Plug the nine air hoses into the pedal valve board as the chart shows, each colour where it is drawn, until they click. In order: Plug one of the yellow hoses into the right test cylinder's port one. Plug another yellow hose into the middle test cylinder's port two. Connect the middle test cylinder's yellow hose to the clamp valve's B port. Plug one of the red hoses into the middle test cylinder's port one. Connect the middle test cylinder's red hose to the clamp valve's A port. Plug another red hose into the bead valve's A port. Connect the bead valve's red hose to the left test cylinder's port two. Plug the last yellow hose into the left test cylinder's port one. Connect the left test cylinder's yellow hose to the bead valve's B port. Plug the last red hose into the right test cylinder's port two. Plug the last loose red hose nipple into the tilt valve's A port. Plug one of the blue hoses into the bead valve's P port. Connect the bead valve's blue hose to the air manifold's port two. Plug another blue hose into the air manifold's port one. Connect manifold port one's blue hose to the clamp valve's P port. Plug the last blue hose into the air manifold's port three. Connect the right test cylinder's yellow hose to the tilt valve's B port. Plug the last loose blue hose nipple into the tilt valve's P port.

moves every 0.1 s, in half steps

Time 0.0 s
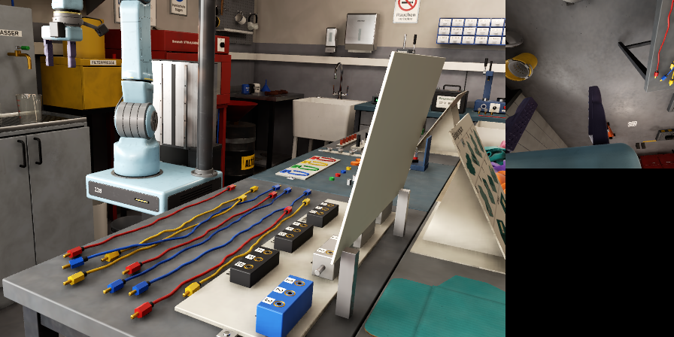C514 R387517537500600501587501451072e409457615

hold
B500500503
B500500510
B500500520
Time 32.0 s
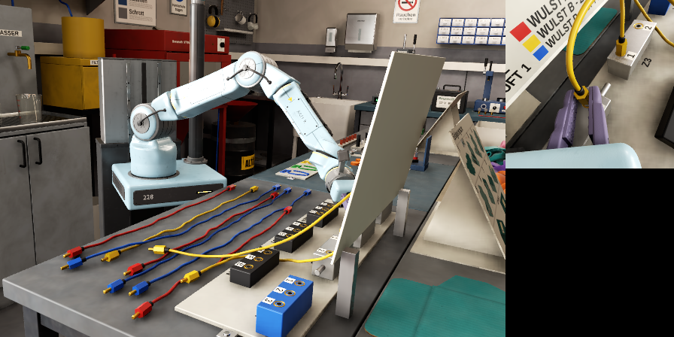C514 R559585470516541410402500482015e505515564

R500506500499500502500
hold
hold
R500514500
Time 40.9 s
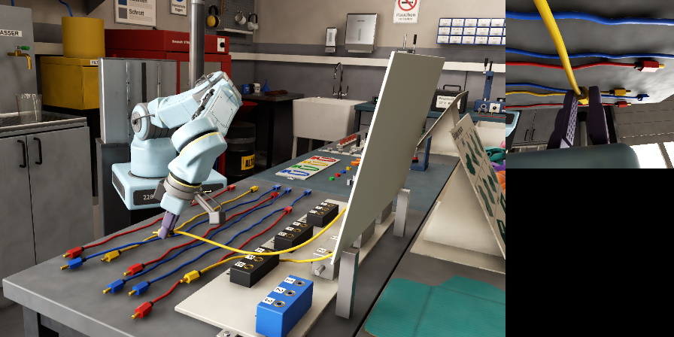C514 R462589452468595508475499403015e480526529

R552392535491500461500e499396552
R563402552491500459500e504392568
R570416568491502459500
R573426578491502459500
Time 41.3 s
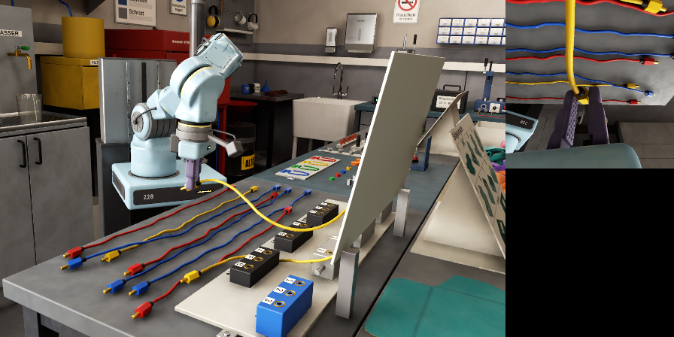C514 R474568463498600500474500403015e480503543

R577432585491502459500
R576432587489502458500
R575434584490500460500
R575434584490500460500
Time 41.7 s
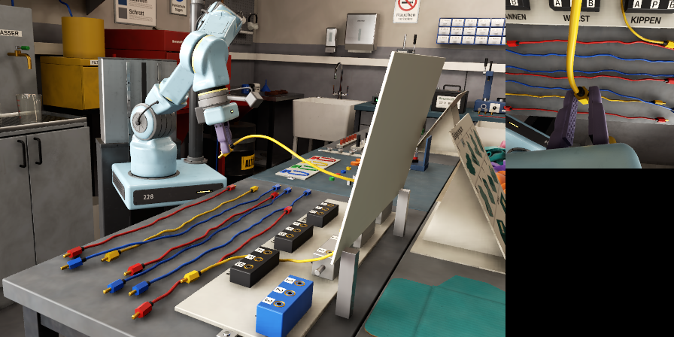C514 R489555479525596492473500404015e478483565

R581438582491502459500e471438591
R585442578489502458500e470450584
R600452563488500459500
R614462546488500459500
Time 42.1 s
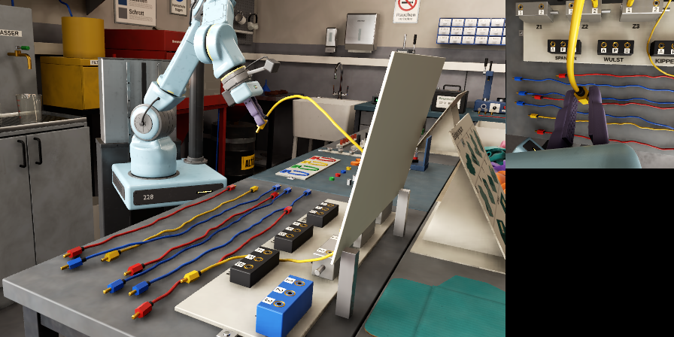C514 R511540498556581483472500404015e472472583

R625486522489500458500
R623512503489500458500
R601546489489502462500
R577572487488502464500
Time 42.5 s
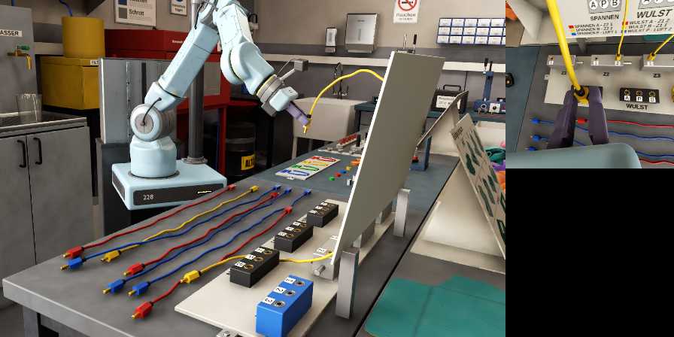C514 R536543500577559477471500404015e478476583

R551598489490500472500
R528616490495500484500
R516628491
R508628493
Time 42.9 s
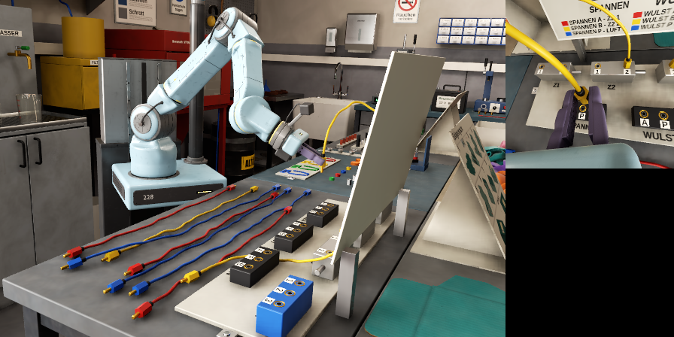C514 R544566498584547474471500404015e490489573

R505610496
R502584496
R501548498
R500518500
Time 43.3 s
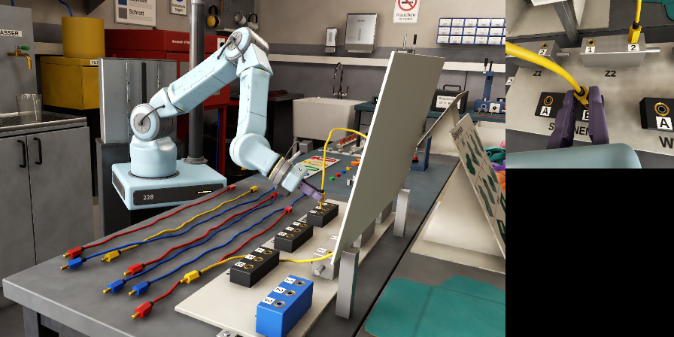C514 R545584497584547474471500404015e497501567

hold
hold
hold
hold
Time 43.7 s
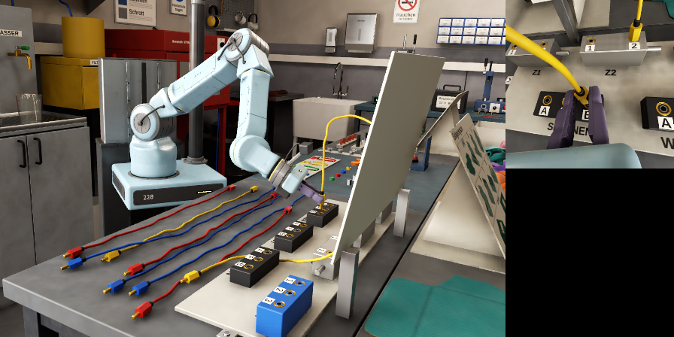C514 R545585497584547475471500404015e497501567

hold
hold
hold
hold
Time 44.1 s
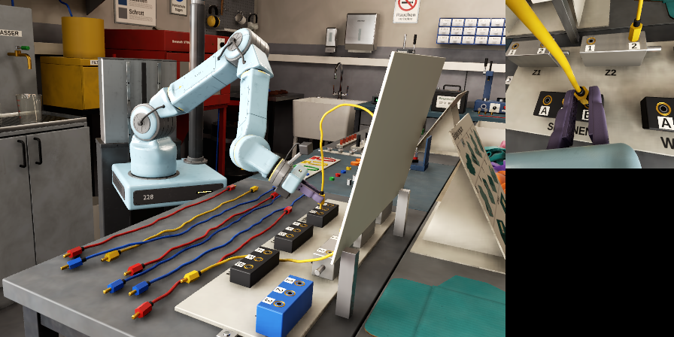C514 R545585497584547475471500404015e497501567

hold
hold
hold
hold
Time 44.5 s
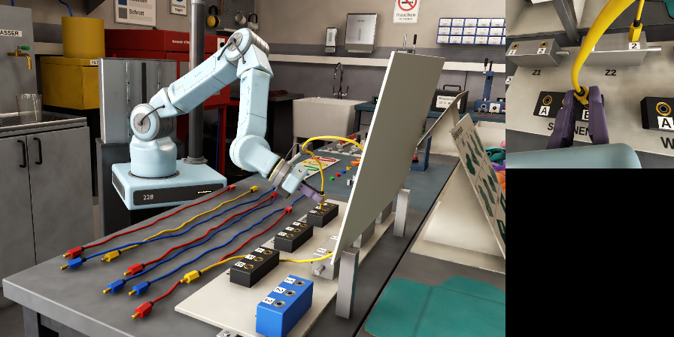C514 R545585497584547475471500404015e497501567

hold
hold
hold
R500506500
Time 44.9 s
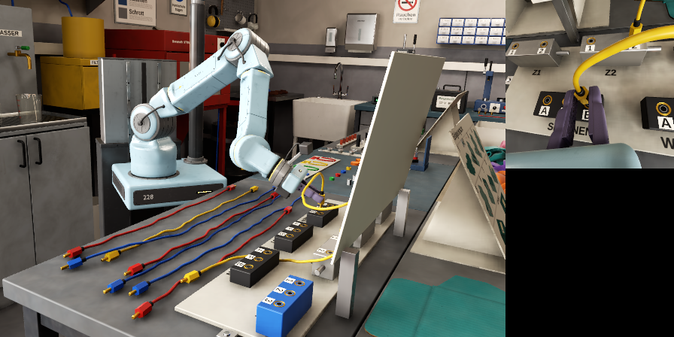C514 R545585497584547475471500404015e497501567

R499510502
R500512500
R500510500
R500512500
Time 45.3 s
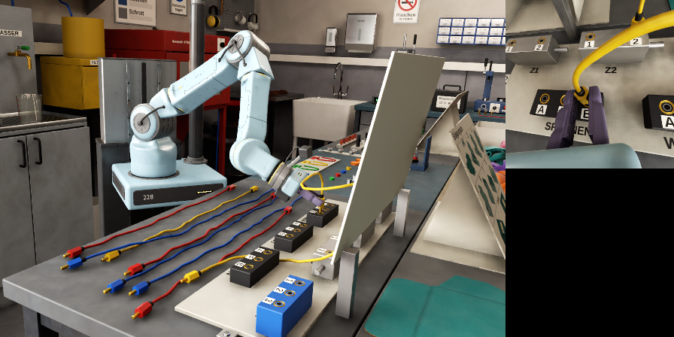C514 R545587498584547475471500404015e498503566

R500512500
hold
R500506500
hold
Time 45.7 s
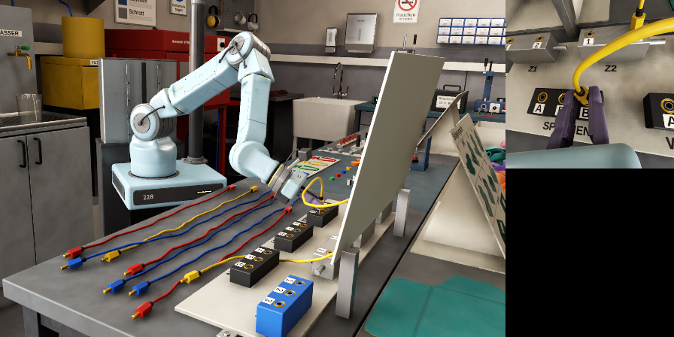C514 R545588498585547475471500404015e498504565

hold
R500512500
R500522500
R500530500
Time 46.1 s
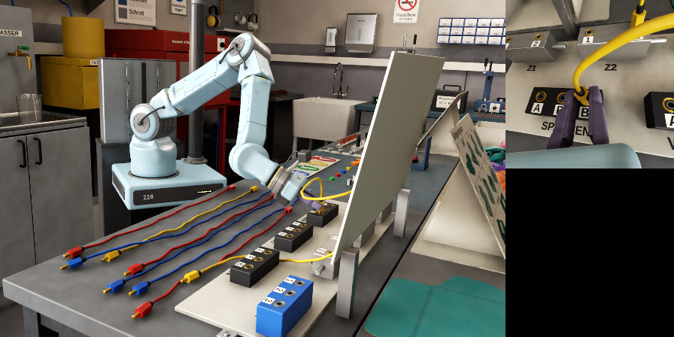C514 R544590498585546475471501404015e499505565

R502532501
R502532501
R500522500
R500512500
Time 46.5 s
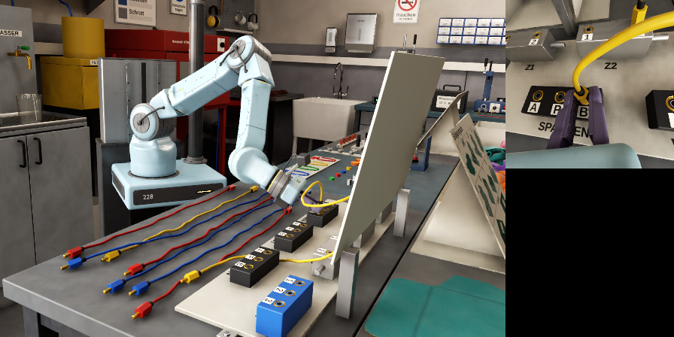C514 R545591498585545474471501404015e499506564

R500502500
R500500500
hold
hold
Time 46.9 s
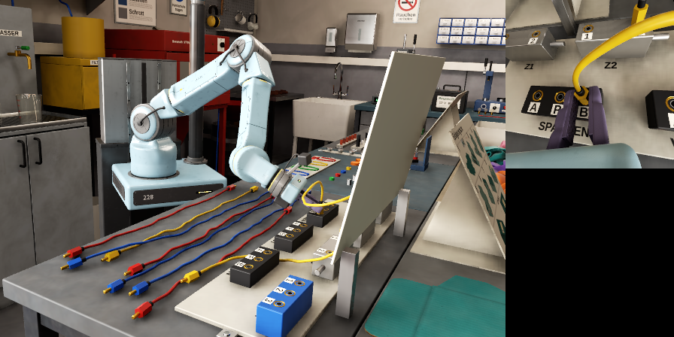C514 R545591498585547475471501404015e499505564

R500500500501500503510
R500500500501500503506
R500500500500500500500
hold
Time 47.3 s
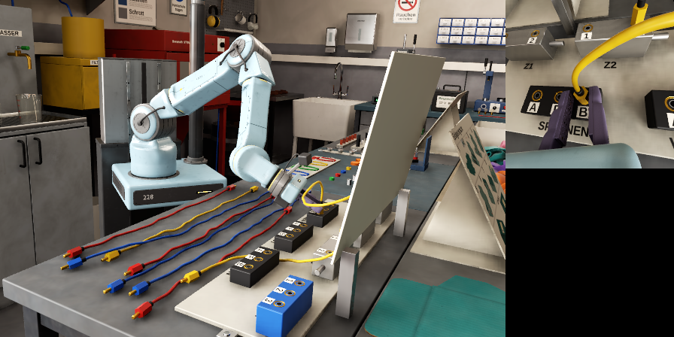C514 R545591497584547475471500404022e499505564

R486490504
R460470510
R445440518499498502500
R448414520502492505500e447422526
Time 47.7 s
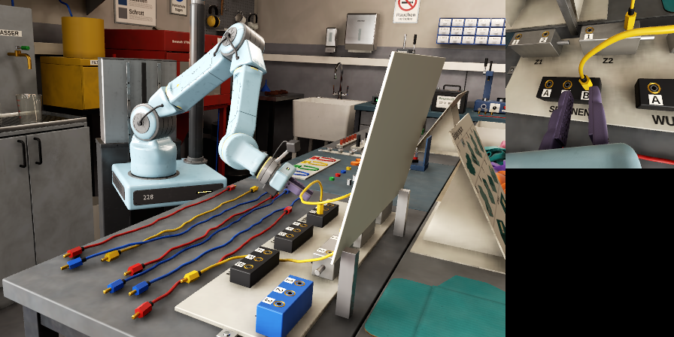C514 R536582500584548476472500404022e494498566

R463420518503478511500e437426511
R478450515503462520500e436450484
R486474508502454526500
R488484509500448530500
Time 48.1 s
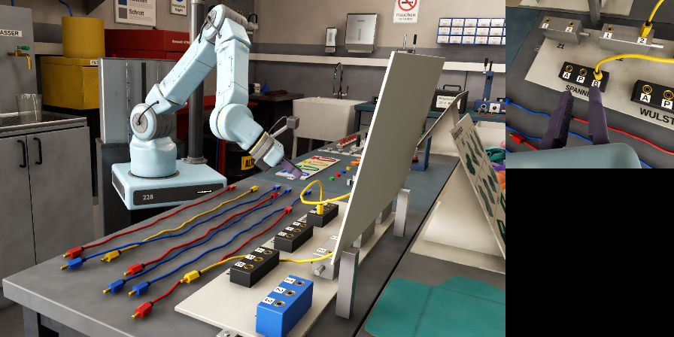C514 R532572503579561499499500400022e482487565

R486488513498444533500e497506485
R480490512494440536500e505512487
R479494518489434537500
R477498522483430536500
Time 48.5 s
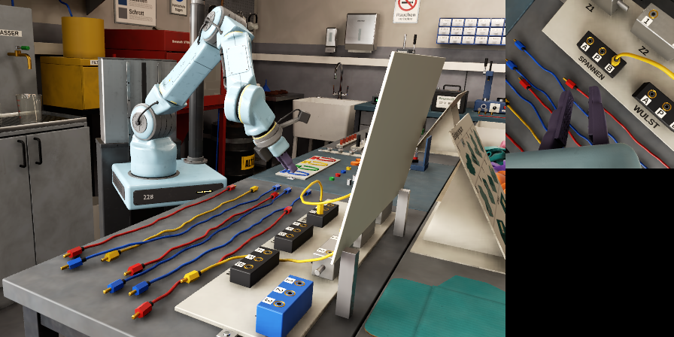C514 R527570507554579527545500411022e482488562

R480502528476428535500
R485504533473426533500
R488506535470426529500
R489508533467428523500
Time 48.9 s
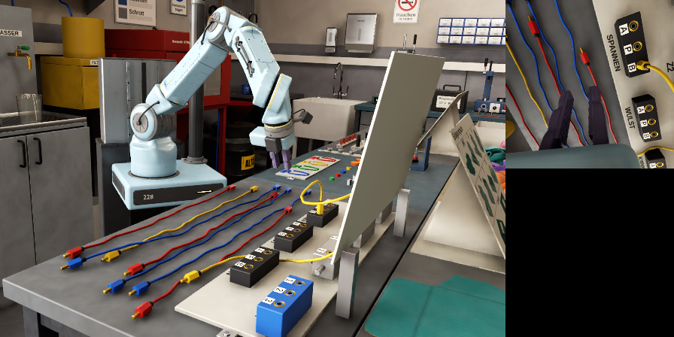C514 R524570514518594529585499447022e484488566

R491508534463428518500
R492508536460426515500
R492510536459426509500e500470571
R493510535458428502500
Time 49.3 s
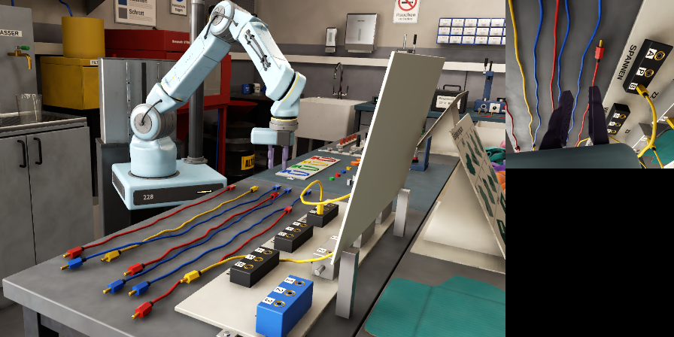C514 R521572521501600504600499499022e485482578

R494508536458428498500
R494508536459428491500
R494508536460428485500
R494508536465430481500
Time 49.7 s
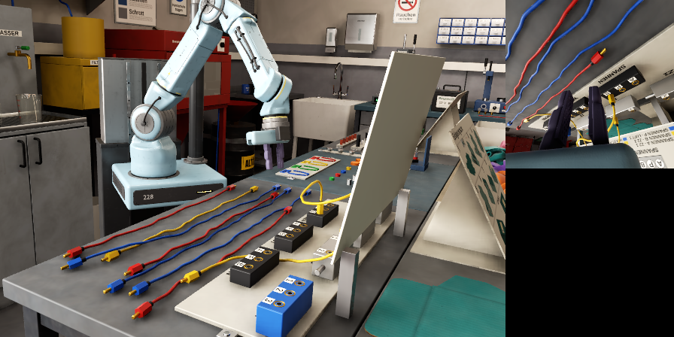C514 R520574529514596478585499552022e476473589

R495508531475438484500
R495508527483444486500e444478474
R496508525490446490500e448484462
R493508526495444493500e450490454
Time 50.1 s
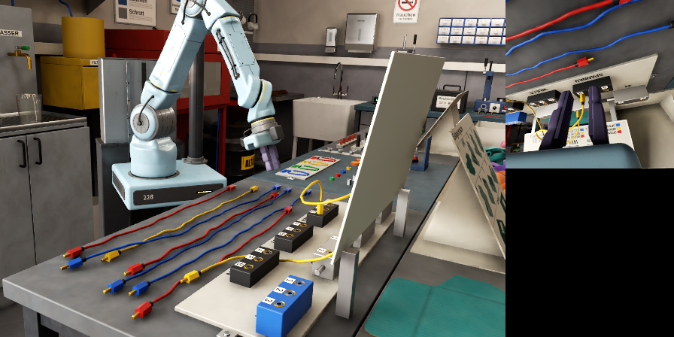C514 R519576535533592477556500583022e464468584

R492508527497442496500e455494453
R492508527500440500500e459500453
R494510528500438500500e463504450
R494512528500438500500
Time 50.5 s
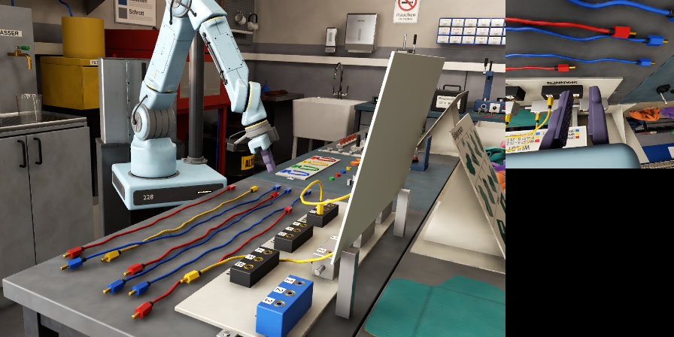C514 R518578540540591491520501598022e455468574

R491514529500432500500
R492518532502422501500
R493522530502416501500
R492526527500416500500
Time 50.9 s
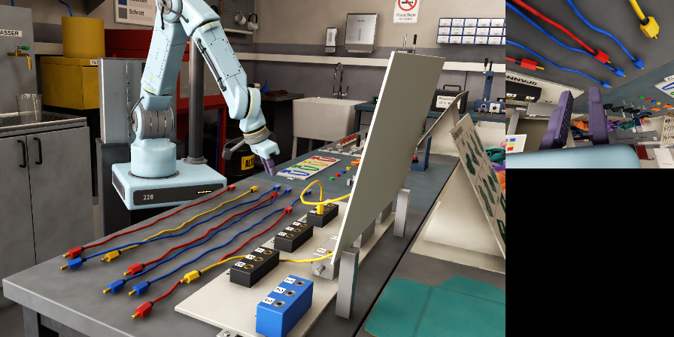C514 R516582547536592517457500590022e451471563

R492528523501418498500
R495532518502418501500
R500538513502434501500
R503542511500458500500
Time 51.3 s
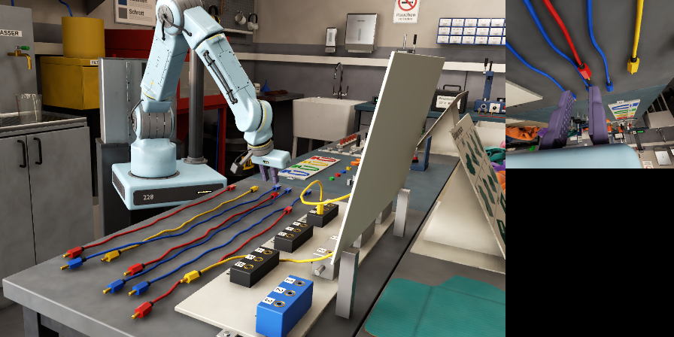C514 R515590551523591534417500556022e453479551

R501532507500478500500
hold
R500502500
hold
hold
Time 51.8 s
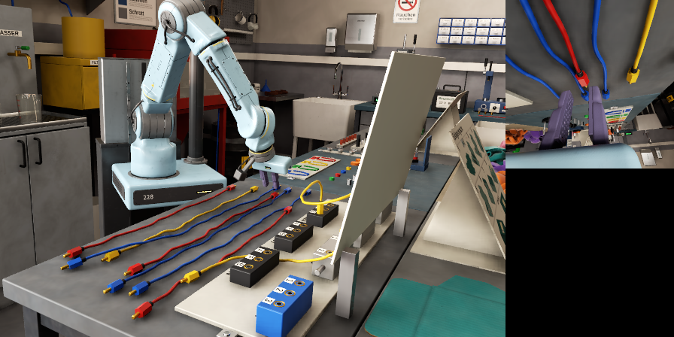C514 R515592552520591535414500550022e456482548

R507518508
R514542521501500498500e530524487
R514548521
R508532511
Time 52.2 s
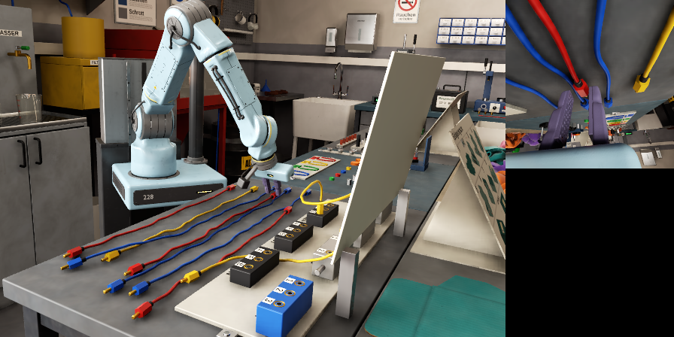C514 R518599555521591536414500550022e460486546

R503516504
R502508501500500500479
R504508500
hold
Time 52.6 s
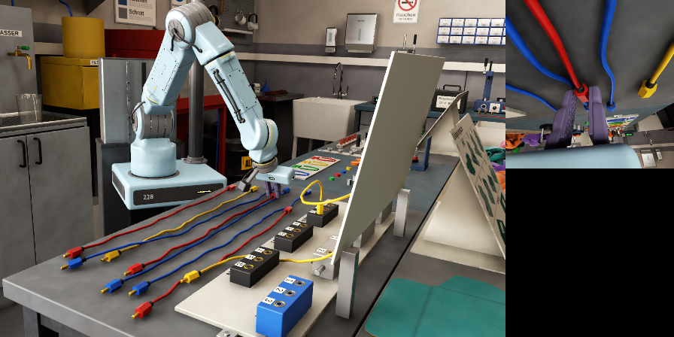C514 R518600555522591535414501550017e461487545

hold
hold
hold
R492476498499498506500
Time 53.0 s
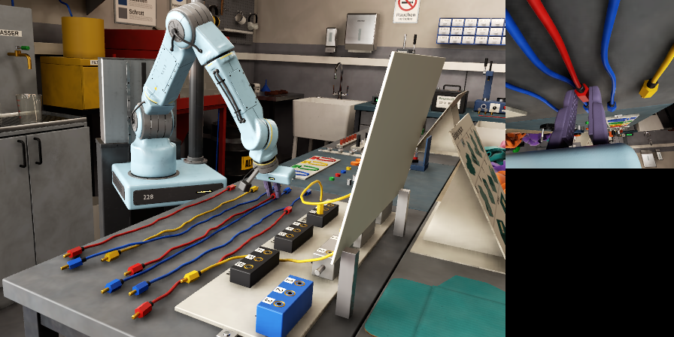C514 R519600555522591535414502550015e461487545

R490444490493496508500
R493408480477490513500
R498390474462484520500
R513384471454480523500
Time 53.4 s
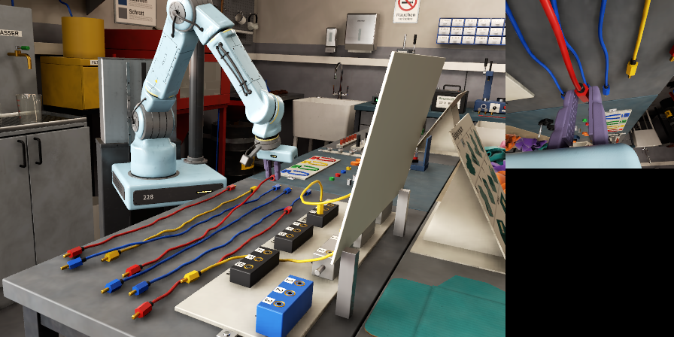C514 R517583551511597522410500544015e459475562

R532386467453480520500
R551392464451480519500
R564404466451480519500
R577416458450480516500
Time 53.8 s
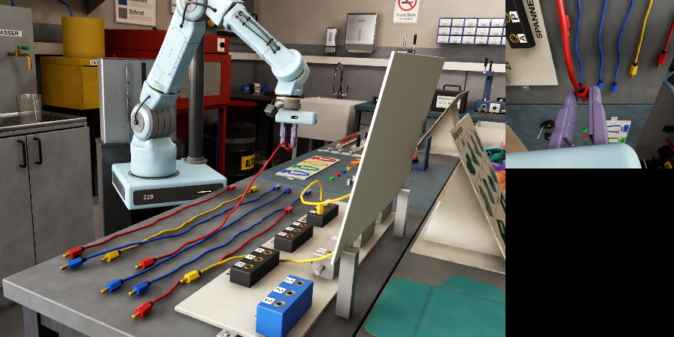C514 R527561543496599487405500530015e464469578

R582428449449480514500
R581440435449480511500
R580452420447480510500
R574468406446480507500
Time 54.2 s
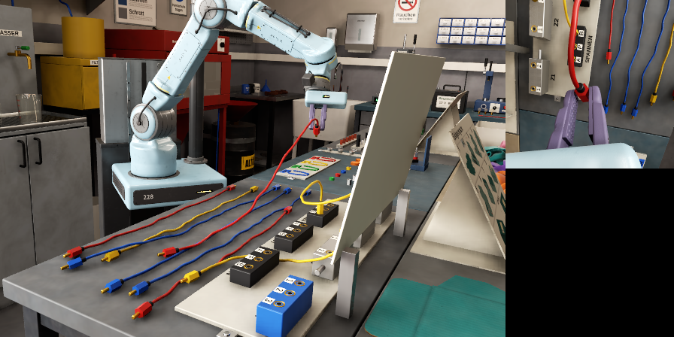C514 R544547530492587452401500516015e476475581

R567480397447480505500
R560488394446480503500
R556498392447480501500
R555514394447478501500
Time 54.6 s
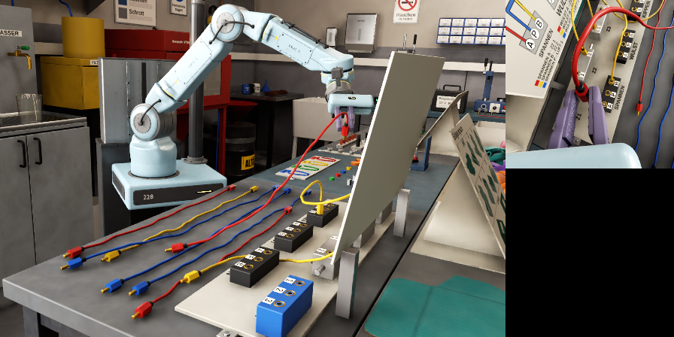C514 R556545510498566425400500503015e488484580

R553532399451480498500
R545564417465486497500
R532592440482492499500
R518614462
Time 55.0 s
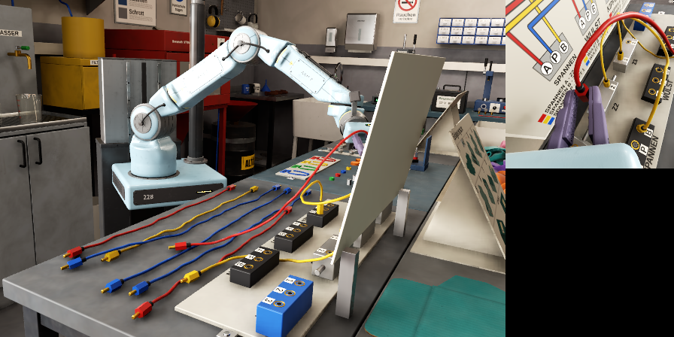C514 R566557490508541409400500491015e500500575

R507620483
R501600494
R500574500
R500538500
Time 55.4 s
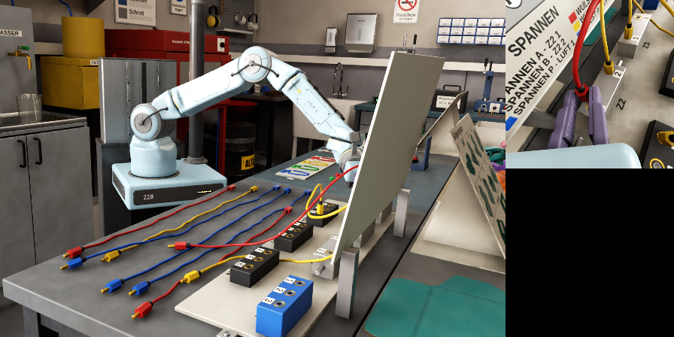C514 R567579487508540409400500491015e507512573

R500512500
hold
hold
R500506500
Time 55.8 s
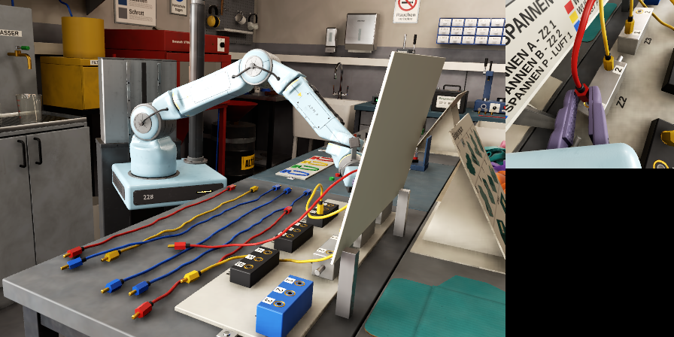C514 R567580487508541409400500491015e508513572

R500512500
R503512499
R502510501
R500510500
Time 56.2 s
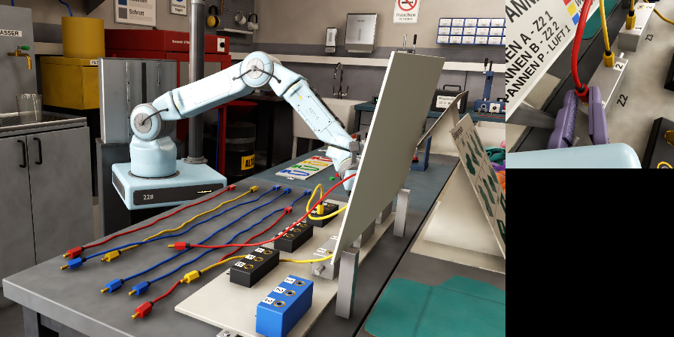C514 R567583487508541409400500491015e508514572

R500512500
R500510500
hold
hold
hold
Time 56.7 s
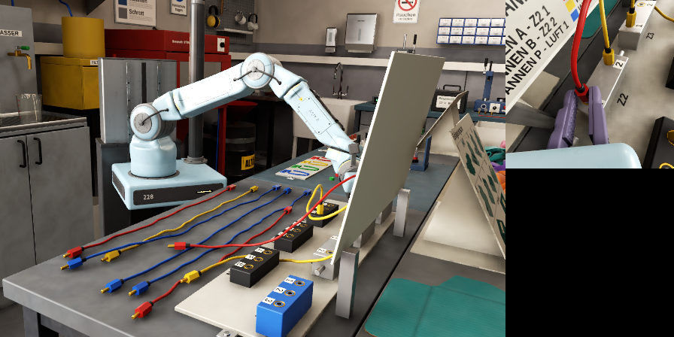C514 R567584487509540409400500491015e509515572

R500514500
R500522500
R500530500
R500532500
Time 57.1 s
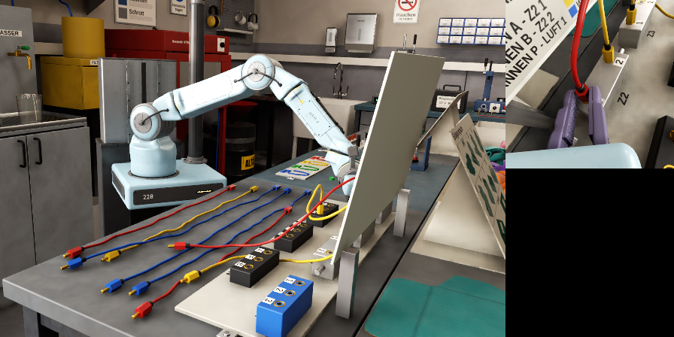C514 R567585487509539408400501491015e510517572

R500532500504500502500
R500522500
R500512500
R500502500
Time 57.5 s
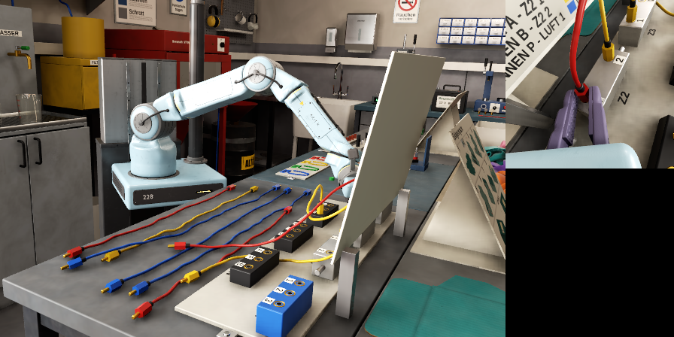C514 R567586487509539408400500491015e510518572

R500500500
hold
hold
R500498500500500500510
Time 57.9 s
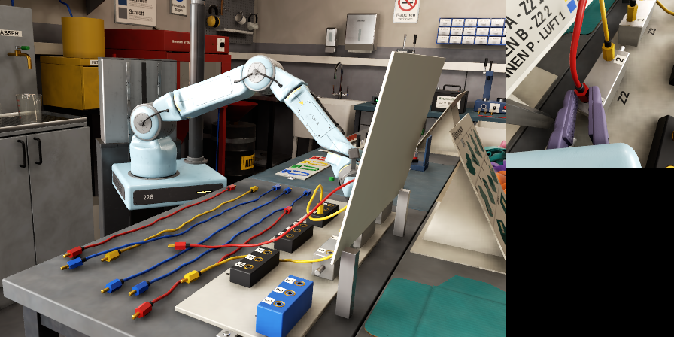C514 R567586487508540409400500491015e510517572

R500500500500500500506
hold
hold
R498486512
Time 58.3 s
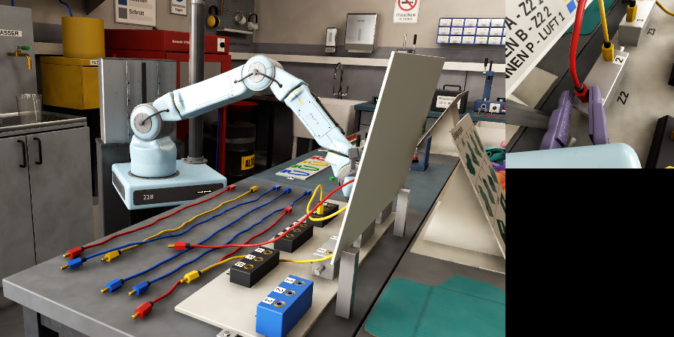C514 R567586487508540409400500491022e510517572

R495460531
R493422537
R496388525
R493370517
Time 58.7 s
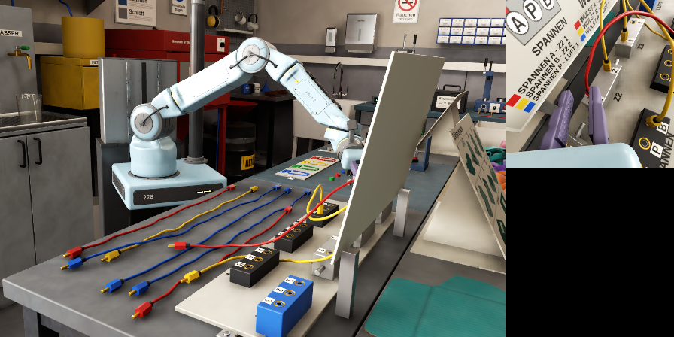C514 R566567494509540409400500491022e505505578

R483362518
R459382534
R427420556e425408541
R407458570504506500500
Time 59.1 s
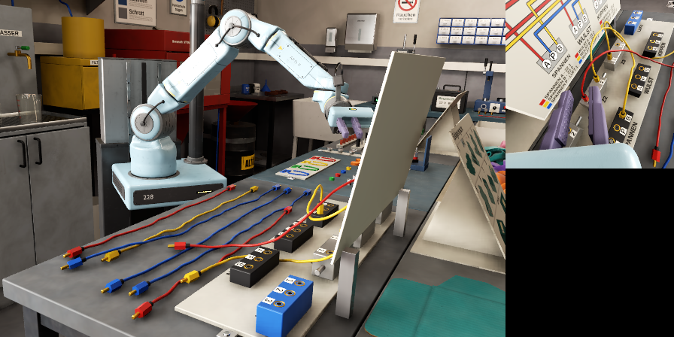C514 R555545503508541409400500491022e492486584

R401484574509516500500
R413500560519534499500
R430508542531556497500
R440512527540570494500
